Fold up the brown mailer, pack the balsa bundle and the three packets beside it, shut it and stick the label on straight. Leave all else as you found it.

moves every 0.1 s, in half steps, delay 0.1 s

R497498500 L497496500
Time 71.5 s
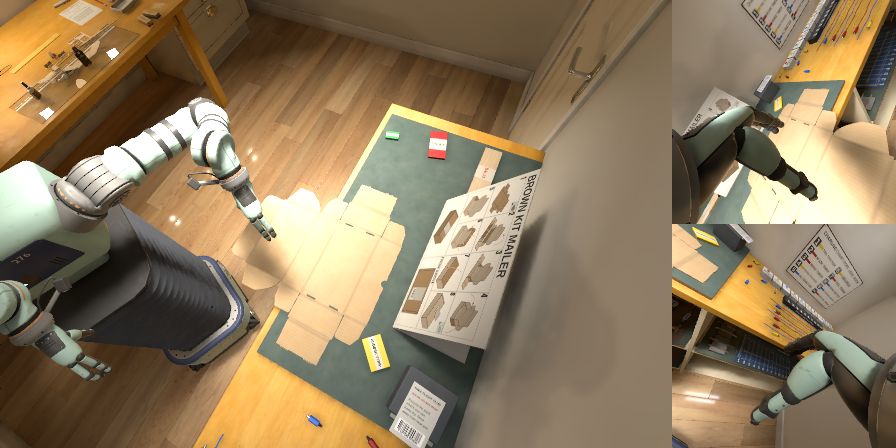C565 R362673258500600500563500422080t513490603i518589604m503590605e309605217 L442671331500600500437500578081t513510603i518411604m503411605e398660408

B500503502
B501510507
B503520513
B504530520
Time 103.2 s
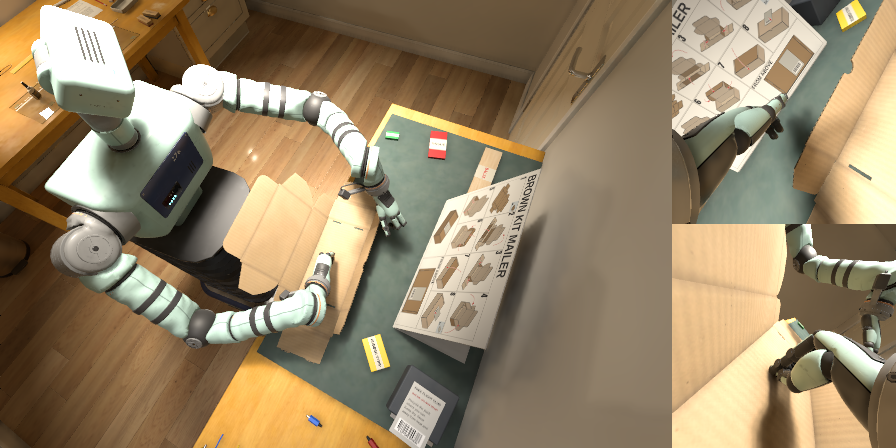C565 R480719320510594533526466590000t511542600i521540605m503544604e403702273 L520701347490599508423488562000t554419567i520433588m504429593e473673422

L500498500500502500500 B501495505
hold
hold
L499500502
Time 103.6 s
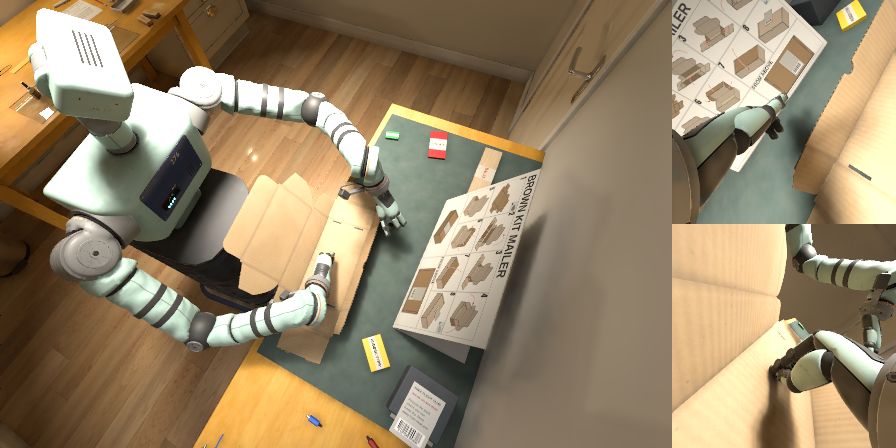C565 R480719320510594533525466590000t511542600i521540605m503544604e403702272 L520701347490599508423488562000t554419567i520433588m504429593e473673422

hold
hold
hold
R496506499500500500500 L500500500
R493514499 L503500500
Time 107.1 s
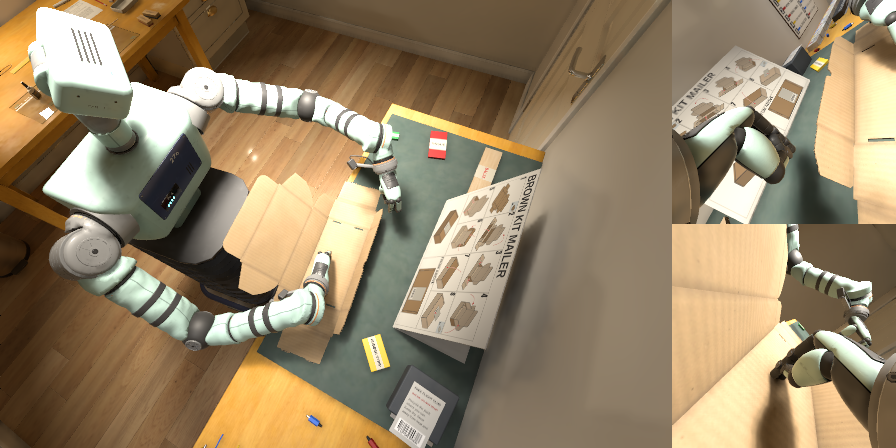C565 R479719321509594534525465590000t513551597i517536603m505543604e402702272 L526702354508597476467526591000t518462568i514460605m505463563e465683434

Rt503516490i499483489m499490496 L493550509497512498500
Rt501510496i499488492m498493498 L472532513498518499500
Rt500503500i500492494m498495499 L455510516500524500500
Rt500496504i502498497m499498500 L445498515502530501500
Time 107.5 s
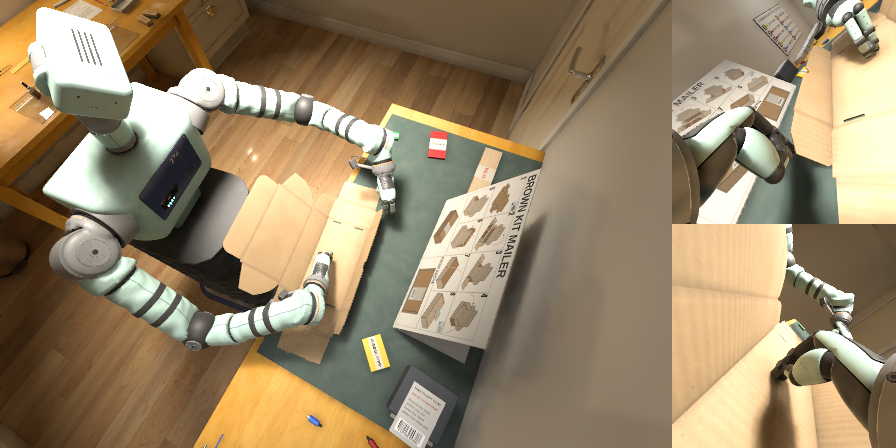C565 R479719321509594534525465590000t510551598i516536602m502543604e402702272 L520710357506596473479528594000t518462568i514460605m505463563e461687437

Rt501488506i504503500m501501502 L439494503502532501500
Rt500487506i504505500m501501502 L439494488500526500500
L443496473502518501500
L450498461502510501500
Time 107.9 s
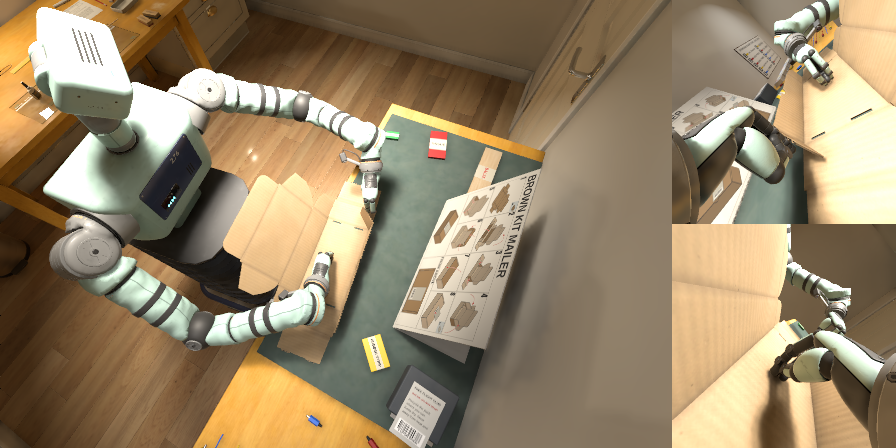C565 R479719320510594533525465590000t512548601i520539601m503543604e402702272 L507709356501596473498527596000t518462568i515460604m505463563e460688441

L461498449i500499500
Ri501502501 L476500440e505514461
L492504438i500499500
Rt497491503 L504510442
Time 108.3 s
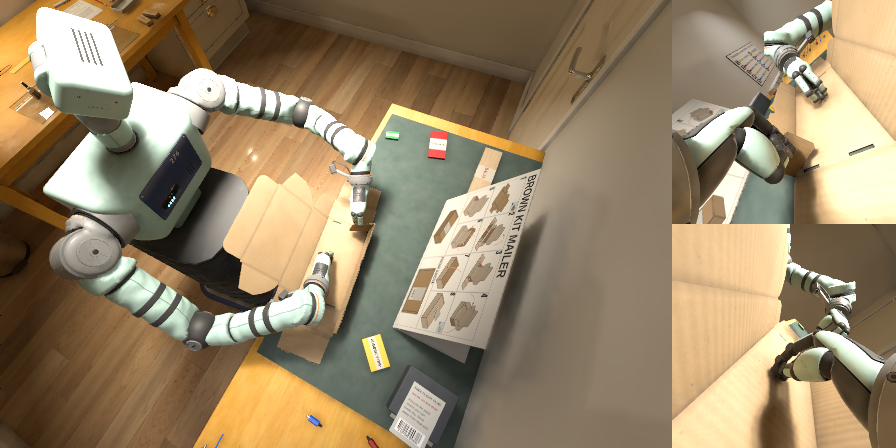C565 R479719320510594533525465590000t512548602i520539601m503543604e402702272 L501709344500596473499527596000t518462568i515461604m505463563e461691433

L514510453i500498501
Ri501501501 L521510460i500499501
L518510474500500500500i500498501
Rt497490502i501501500 Li499500500
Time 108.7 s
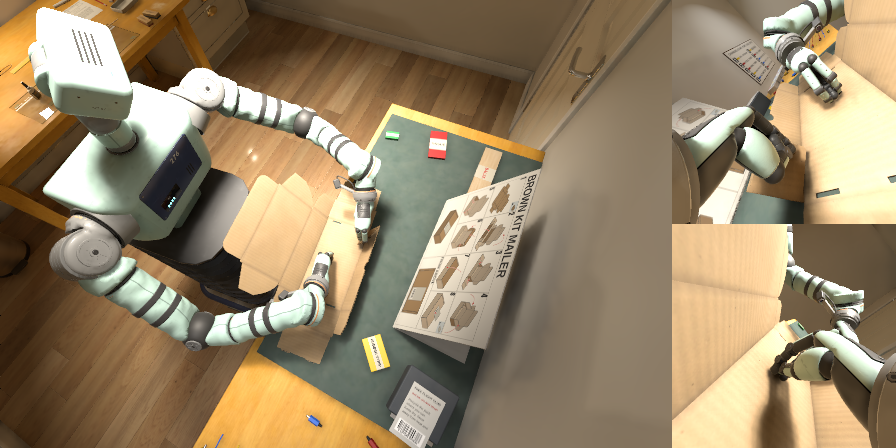C565 R479719320510594534525465590000t512548602i521540602m503544604e402702272 L505712335500596473500527596000t518462568i515460604m505463563e463690424

L501476498i499499500
L500430500
Rt496491503 L489418514496502499500i499498500
Ri501502501 L470442538489506501500
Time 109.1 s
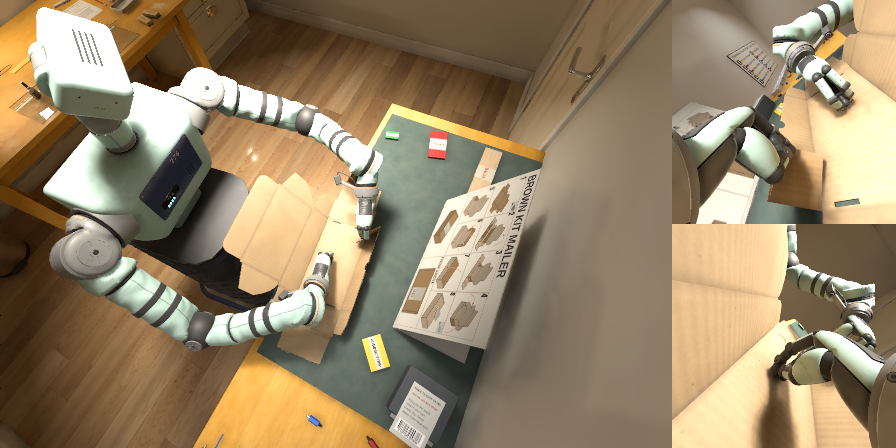C565 R479719320510594534525465590000t512547601i521539601m503544604e402702272 L504701336501596471500529596000t518463568i515461604m505463563e465686427

L455470561483510502500i500498501
L441488578479514504500i500499500
L435498586476516504500
L435502586478516503500e428538576
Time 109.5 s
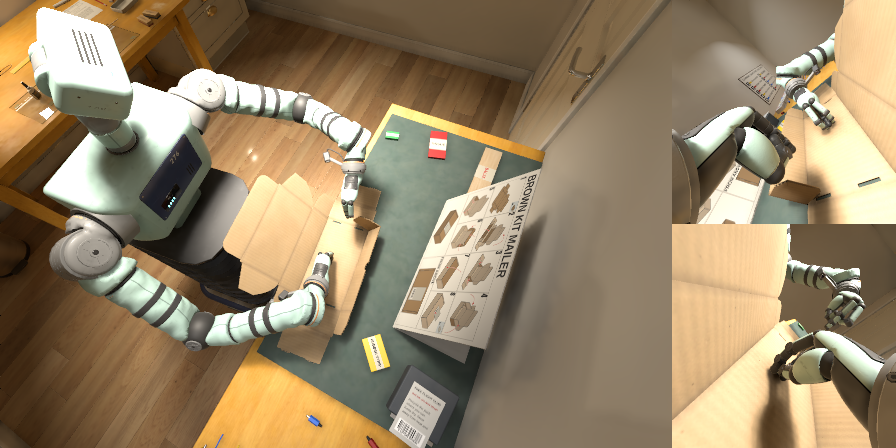C565 R479719320510594534525465590000t512546602i521540601m503543604e402702272 L492696352496590457508543590000t518463568i515461604m505463563e456691445

Rm500500502 L438506586480514502500
L441512586484512505500
L445520587489508504500
L452530587
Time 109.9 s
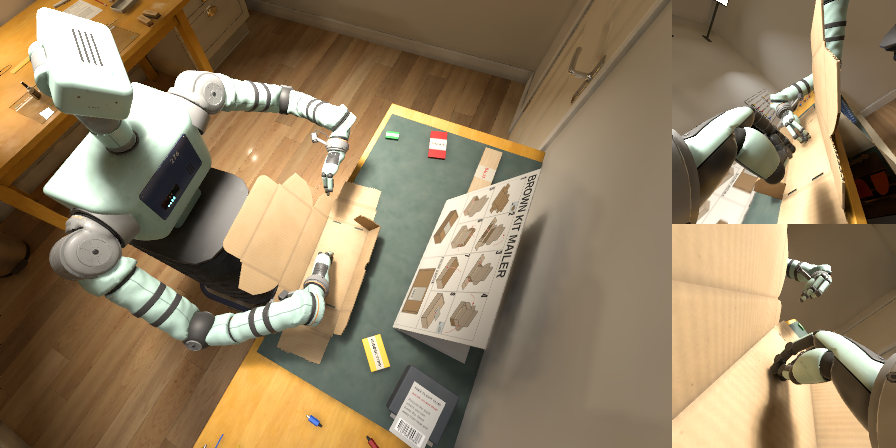C565 R479719320510594534525465590000t512546602i521540601m503543604e402702272 L479699371492584447514554583000t518463568i515460604m505463563e438696460

L455540564499502502500
L457552522
L473552489504502501500
L498534473508502499500
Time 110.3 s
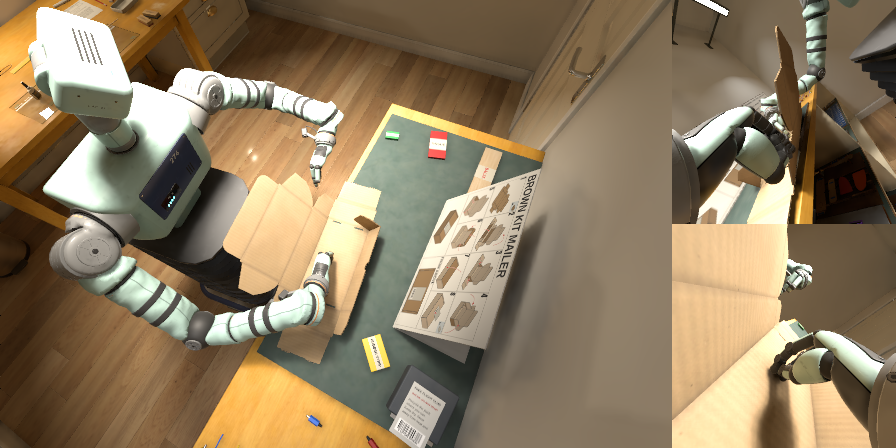C565 R479719320510594533525465590000t512546602i521540601m503543604e402702272 L470709379491584447514554583000t518463568i515460604m505463563e426700465

L525510468514500498500
L548490471520500498500e564482476
L554480466521502496500
L548478454521508496500i499497501
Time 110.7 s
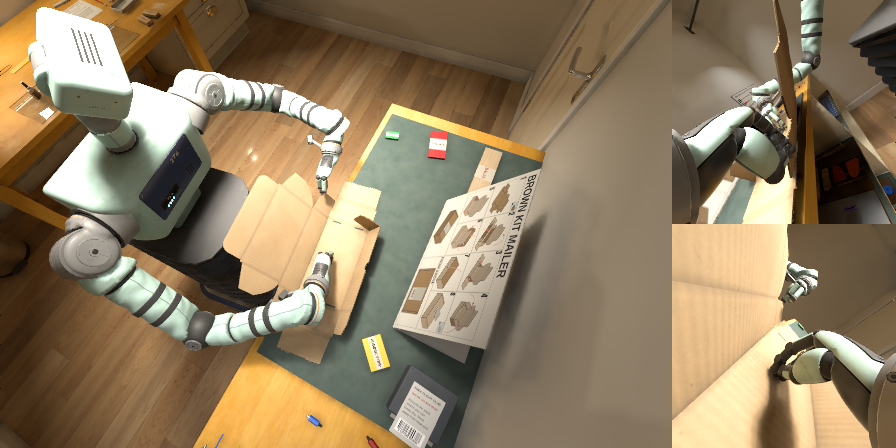C565 R479719320510594533525465590000t512546602i521540601m503543604e402702272 L479709372492590458516543589000t518463568i515461604m505463563e439696459

L536482441518514496500
L520490432514518495500
L503496428508522496500
L486498431503526500500i499497501
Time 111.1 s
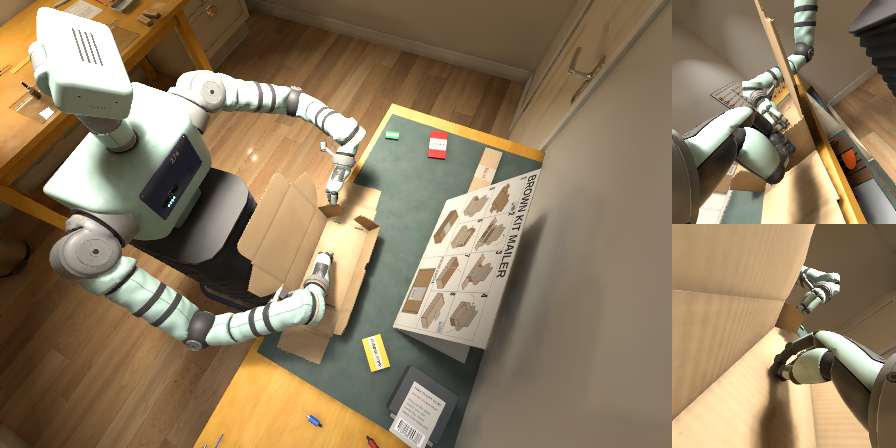C565 R479719320510594533525465590000t512546602i521540601m503543604e402702272 L484707359489595469530533590000t518463568i514459605m505463563e454691446

L474504439500528500500
L464514449498526499500
L460520464498518499500
L460522479
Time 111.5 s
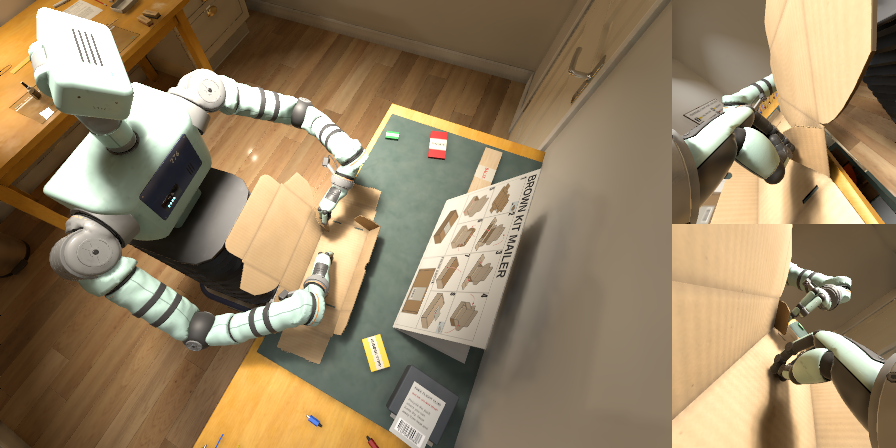C565 R479719320510594534525465590000t512546602i521540601m503543604e402702272 L477710348484594471546533582000t518463568i514458605m505463563e458693436

L470516489i500499500
L488506496
L508498483
L530492455i501504499
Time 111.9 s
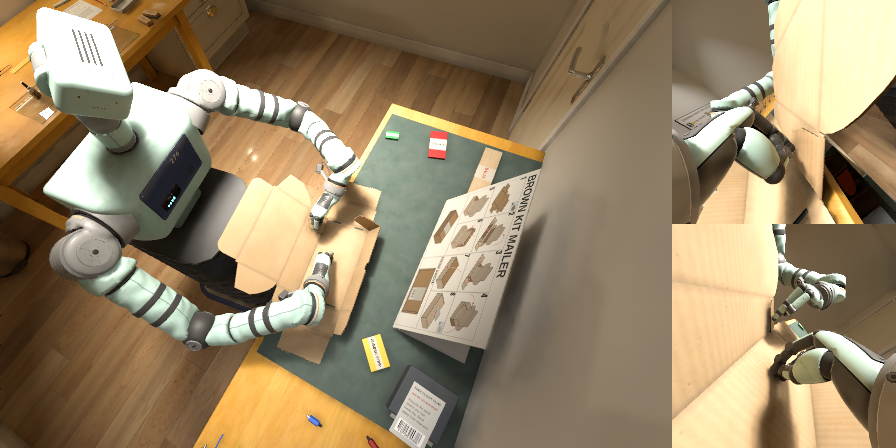C565 R479719320510594533525465590000t512546602i521540601m503543604e402702272 L474712345484594471547533582000t518463568i514458605m505463563e457695435

L544496440500498500500
L549512447499496502500i500502500
L541526461497494500500
Rm500500501 L526536477
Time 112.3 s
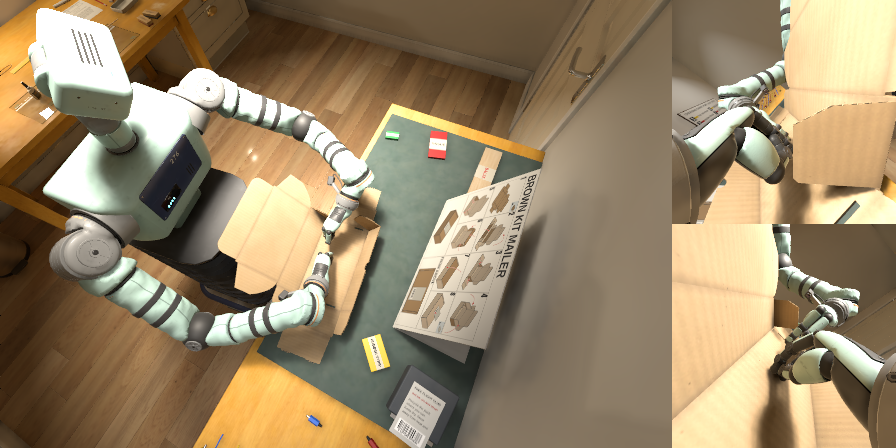C565 R479719320510594534525465590000t512546602i521540601m503543604e402702272 L483715334483594470544534583000t518463568i515460605m505463563e461693423

L514534488e490516477
L506526495
L501518498
hold
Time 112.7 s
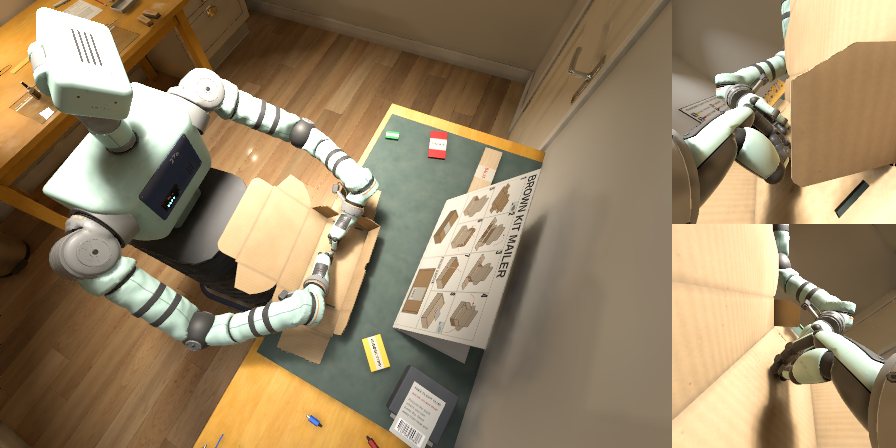C565 R479719320511594533525465590000t512546602i521540601m503543604e402702272 L485719333484594469544535583000t518463568i514460605m505463563e460695420

L501518498
hold
hold
R498468499
R498424496
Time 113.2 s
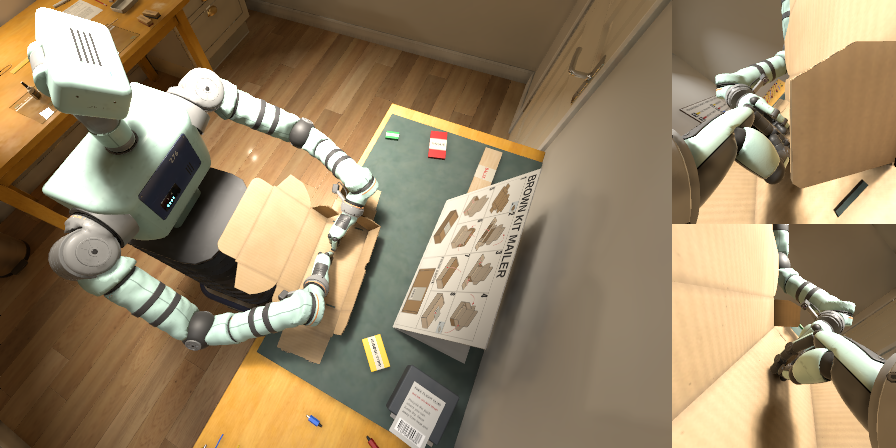C565 R479716320510594533525466591000t512546602i521540601m503543605e403701271 L485719333484594469544535583000t518463568i515460605m505463563e460695420

R496400495
R489406489502502501500
R469438465507508498500e476492466
R447472441514514495500e433522463 Li500499500
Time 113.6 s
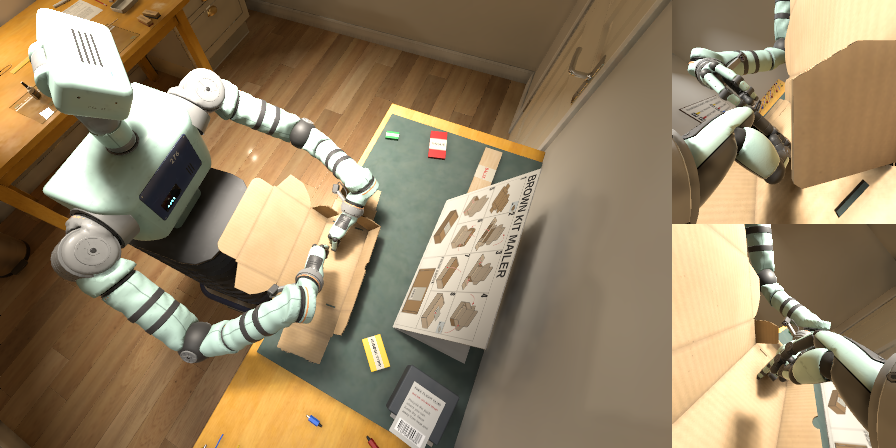C565 R475698316512593534528464589000t512545602i521540601m503542605e403695263 L485719333483594469544535583000t518463568i515460605m505463563e460695420

R434490426518516494500e408532461
R430500417518518494500e396534467 Li499499500
R427502418518518494500e393530475
R426504422516516495500e391524484
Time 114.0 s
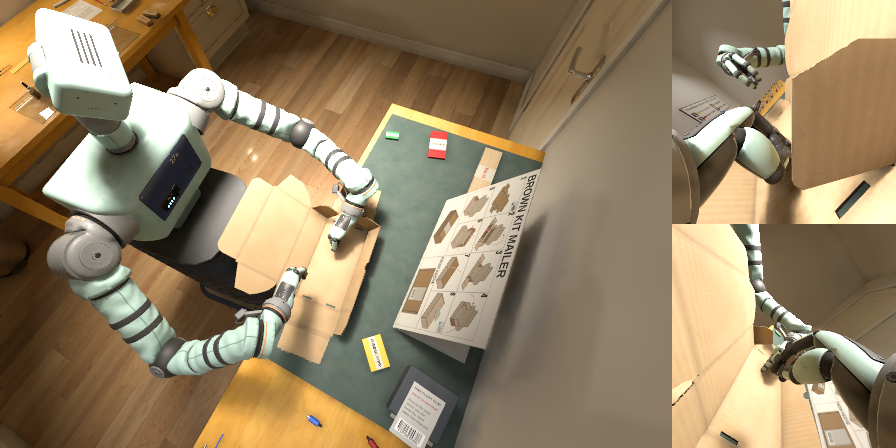C565 R460696300522587543537452579000t512545602i521540601m503542605e381703255 L485719333484594469544535583000t518463568i515461604m505463563e460695420

R423512430512512497500e396516490
R420522440508508499500e398510497
R419530452e405508502
R425538467
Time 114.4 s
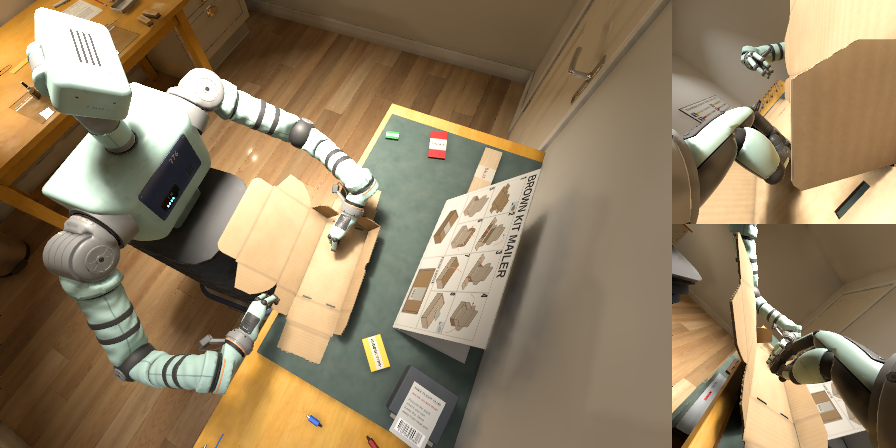C565 R443700286528584547542446573000t512545602i521540601m503542605e358705254 L485719333484594469544535583000t518463568i515461604m505463563e460695420

R450554502
R481560528
R510540523496500505500 L502518501
R535514504489500507500 Li499497501
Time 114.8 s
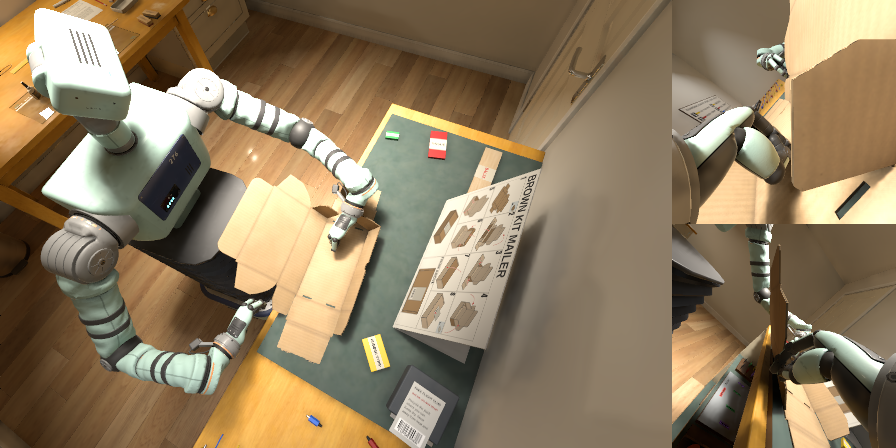C565 R436711288527584547542446573000t512545602i521540601m503542605e350709259 L485719333484594469544535583000t518463568i515461604m505463563e460695420

R550492491485500509500
R560478488483498509500 Li499497501
R568482497480494510500t496494502m500503502e587470469 Li499497501
R572488515481490511500e593472481
